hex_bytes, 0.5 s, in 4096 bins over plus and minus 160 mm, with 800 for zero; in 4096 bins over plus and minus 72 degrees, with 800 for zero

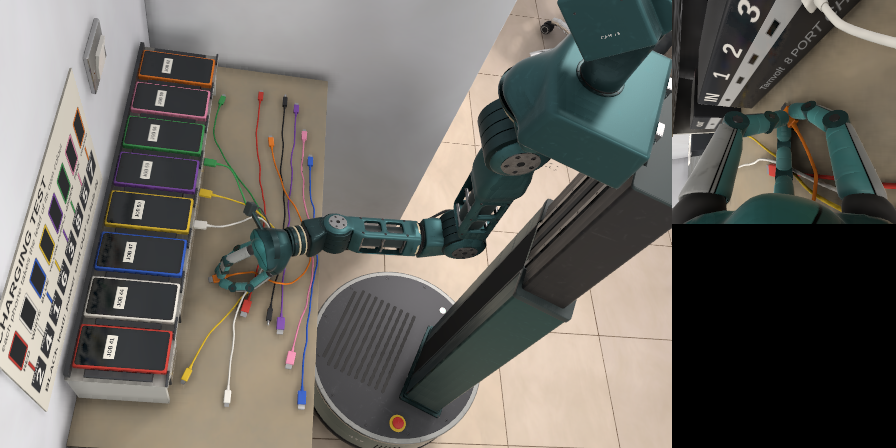R -29 1208 524, -79 54 -29, 51 84 18, 6, tips 0 -2 146, 13 8 152, -13 8 152. Base. Camera 1228, 15 87 47, 99 -17 0

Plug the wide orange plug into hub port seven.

7FD6F0756800800800FFF800800800800800800800800800800800800
